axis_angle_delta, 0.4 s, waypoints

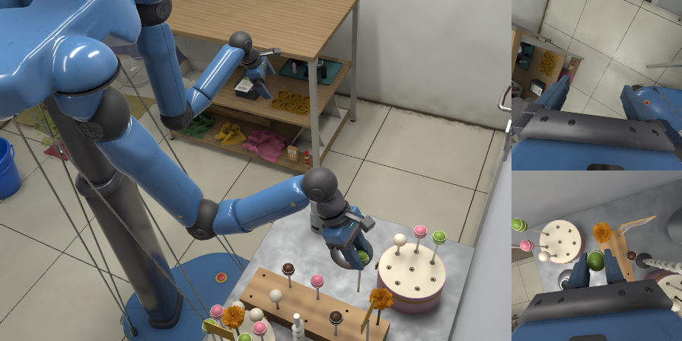R 601 -304 267, 39 -22 -89, -48 -88 1, 29. L 323 499 162, 30 23 -93, -8 -96 -27, 94. Base. Camera 537 -994 1290, -14 68 -72, 99 9 -11

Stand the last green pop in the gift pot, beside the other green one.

right position: 14.8 3.5 -0.9; rotation: -0.25 -0.56 0.79 0.8; gripper: 2.8
left position: 0.0 0.0 0.0
base: 0.0 0.0 0.0
